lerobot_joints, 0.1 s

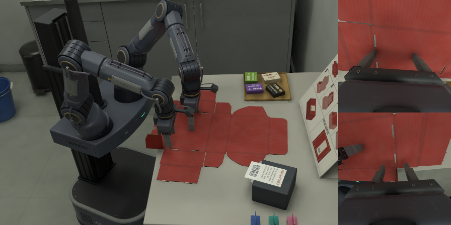R joints -12 26 -8 86 -11 72 -8, 485 -200 883, -4 10 -99, 29 -95 -11, 55. L joints -20 46 17 79 -31 71 65, 486 -17 835, 0 0 -100, 30 -96 0, 104. Torso joints 362. Base. Camera 1131 -1152 1885, -44 66 -61, 87 48 -10
{"right_j1.pos": -11.7, "right_j2.pos": 25.8, "right_j3.pos": -7.9, "right_j4.pos": 86.5, "right_j5.pos": -11.0, "right_j6.pos": 71.5, "right_j7.pos": -8.4, "right_grip.pos": 50, "left_j1.pos": -20.2, "left_j2.pos": 46.3, "left_j3.pos": 17.4, "left_j4.pos": 79.4, "left_j5.pos": -31.1, "left_j6.pos": 70.6, "left_j7.pos": 65.4, "left_grip.pos": 94, "t1.pos": 362.1, "forward.pos": 0.0, "left.pos": 0.0, "turn_left.pos": 0.0}

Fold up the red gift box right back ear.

{"right_j1.pos": -9.7, "right_j2.pos": 35.5, "right_j3.pos": -7.8, "right_j4.pos": 72.5, "right_j5.pos": -10.7, "right_j6.pos": 75.3, "right_j7.pos": -10.5, "right_grip.pos": 50, "left_j1.pos": -19.8, "left_j2.pos": 47.3, "left_j3.pos": 17.0, "left_j4.pos": 80.3, "left_j5.pos": -31.4, "left_j6.pos": 69.0, "left_j7.pos": 65.6, "left_grip.pos": 95, "t1.pos": 361.1, "forward.pos": 0.1, "left.pos": 0.2, "turn_left.pos": 0.0}
